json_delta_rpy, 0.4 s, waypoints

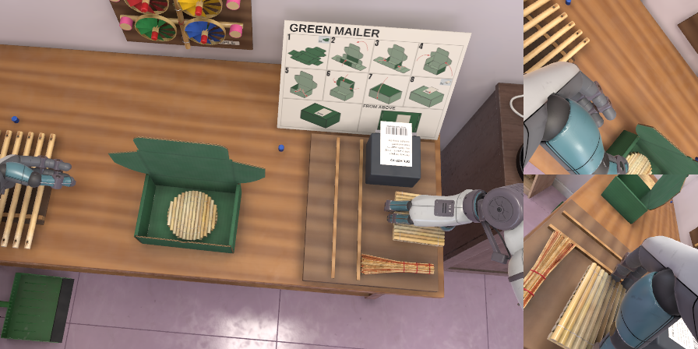R 680 -358 915, 17 -2 -98, 11 99 0, 111, tips 21 -12 152, 30 119 155, 6 120 155. L 719 424 1053, 10 -87 -48, -54 -45 71, 55, tips 21 -20 153, 30 -96 155, 6 -96 154. Base. Camera 372 -8 2100, 32 1 -95, 2 -100 0

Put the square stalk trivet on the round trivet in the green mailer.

{"right": {"position": {"x": -7.5, "y": 56.5, "z": 44.4}, "rotation": {"roll": 0.0, "pitch": 0.0, "yaw": 0.5}, "grip": 0.80, "thumb": {"thumb_x": 0.6, "thumb_y": 23.4, "thumb_z": 4.8}, "index": {"index_x": -0.2, "index_y": -14.5, "index_z": 1.4}, "middle": {"middle_x": 0.0, "middle_y": -7.3, "middle_z": 0.1}}, "left": {"position": {"x": -0.2, "y": 0.3, "z": -0.6}, "thumb": {"thumb_x": 0.1, "thumb_y": 0.3, "thumb_z": 0.0}, "index": {"index_x": 0.0, "index_y": -0.1, "index_z": 0.0}}, "base": {"forward": -0.1, "left": 0.1, "turn_left": 0.0}}
